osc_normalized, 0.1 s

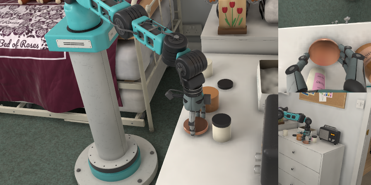R 578 -401 23, 0 -1 -100, 0 100 -1, 75, tips 0 -46 122, 19 39 123, 0 44 123, -19 40 124. Camera 802 -1330 825, -33 76 -56, 94 31 -14

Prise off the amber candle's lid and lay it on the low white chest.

[0.001, 0.002, -0.005, 0.000, 0.000, 0.000, -0.14, 0.000, 0.000, 0.000, 0.000, 0.000, 0.000, 0.000, 0.000, 0.000, 0.000, 0.000, 0.000]
